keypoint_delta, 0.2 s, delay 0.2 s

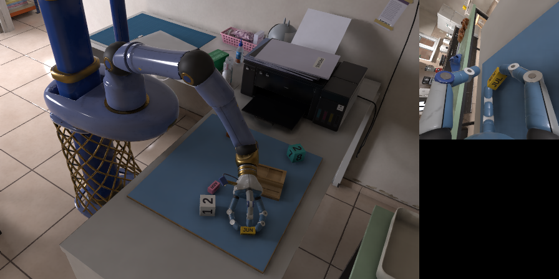R 147 827 575, -2 34 -94, 2 94 34, 43, tips 0 -28 146, 27 14 146, -27 13 146. Base. Camera 872, 3 66 75, 100 -4 0

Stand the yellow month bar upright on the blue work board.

R500502503500491496500510503t500492501i504504501m496504501
